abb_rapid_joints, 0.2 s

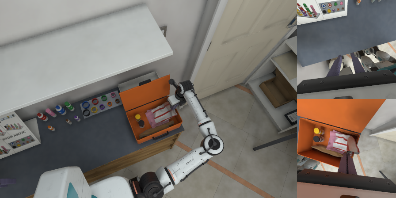R joints 125 85 -124 84 100 -89 -8, 400 -544 165, 2 13 -99, 11 -99 -12, 3. L joints 112 89 -100 111 105 -98 18, 351 410 212, -2 -17 -98, -10 -98 17, 39. Torso joints 356. Base. Camera 57 -235 1281, 37 -16 -91, -40 -92 -1
T_ROB_R: MoveAbsJ [124.6,84.6,-124.2,84.0,100.3,-89.4,-7.8], vmax, fine, tool0;
T_ROB_R: g_MoveTo 2.7;
T_ROB_L: MoveAbsJ [112.3,88.7,-100.2,111.0,104.5,-98.0,18.4], vmax, fine, tool0;
T_ROB_L: g_MoveTo 39.2;
Set_torso [355.9];
Set_base [0.0,0.0,0.0];

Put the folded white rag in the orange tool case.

T_ROB_R: MoveAbsJ [123.8,84.9,-124.4,89.2,96.9,-86.7,-1.3], vmax, fine, tool0;
T_ROB_R: g_MoveTo 1.3;
